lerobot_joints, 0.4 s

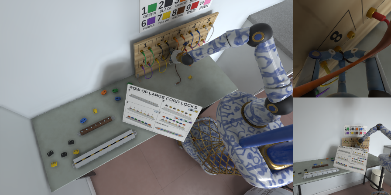R joints -12 53 34 98 -107 47 -83, 620 285 142, 70 -3 -72, -68 -36 -64, 6, tips 0 -8 129, 11 6 132, -11 6 133. Torso joints 586. Base. Camera -8 707 1016, 38 -16 -91, -29 -95 4
{"j1.pos": -12.4, "j2.pos": 53.2, "j3.pos": 34.3, "j4.pos": 98.4, "j5.pos": -106.7, "j6.pos": 46.9, "j7.pos": -83.3, "grip.pos": 4, "thumb_x.pos": 0.0, "thumb_y.pos": -7.6, "thumb_z.pos": 129.4, "index_x.pos": 11.3, "index_y.pos": 6.5, "index_z.pos": 132.5, "middle_x.pos": -10.8, "middle_y.pos": 5.5, "middle_z.pos": 132.7, "t1.pos": 585.9, "forward.pos": 0.0, "left.pos": 0.0, "turn_left.pos": 0.0}

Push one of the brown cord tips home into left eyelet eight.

{"j1.pos": -12.4, "j2.pos": 53.4, "j3.pos": 34.2, "j4.pos": 97.9, "j5.pos": -106.8, "j6.pos": 46.8, "j7.pos": -83.5, "grip.pos": 0, "thumb_x.pos": 0.0, "thumb_y.pos": -7.4, "thumb_z.pos": 130.0, "index_x.pos": 2.3, "index_y.pos": 1.6, "index_z.pos": 126.6, "middle_x.pos": -1.4, "middle_y.pos": 0.8, "middle_z.pos": 126.0, "t1.pos": 585.9, "forward.pos": 0.1, "left.pos": -0.1, "turn_left.pos": 0.0}
